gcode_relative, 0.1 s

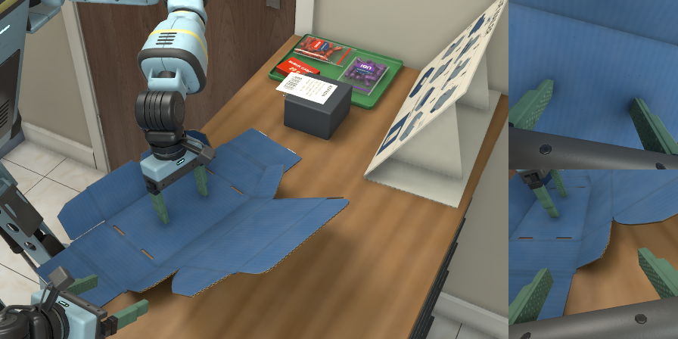R 497 -215 67, 24 86 -44, 97 -21 13, 100. L 485 53 16, 16 -7 -98, -39 -92 0, 90. Base. Camera 933 -725 923, -27 68 -68, 93 36 0

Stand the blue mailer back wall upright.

T1 G91 G1 X-2.2 Y1.0 Z-2.1 A3.1 B6.8 C-2.3 S100.0
T2 G91 G1 X0.0 Y0.0 Z0.0 A0.0 B0.0 C0.0 S90.3
